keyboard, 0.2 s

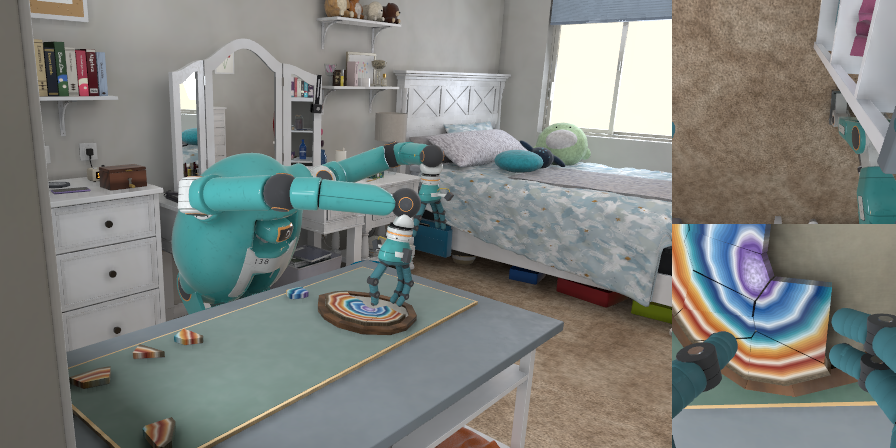R 133 511 1282, -16 98 -12, 78 20 60, 55, tips 0 -36 145, 12 36 147, -12 35 147. L 307 465 1785, 0 100 0, -70 0 -72, 126, tips 0 75 145, 12 -74 147, -12 -74 147. Base. Camera 575, 1 25 97, 100 -2 0

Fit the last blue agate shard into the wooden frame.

R> a4 r6 w2 i1 q2 z4 thumb 0 -3 0 index 0 1 0 middle 0 3 0
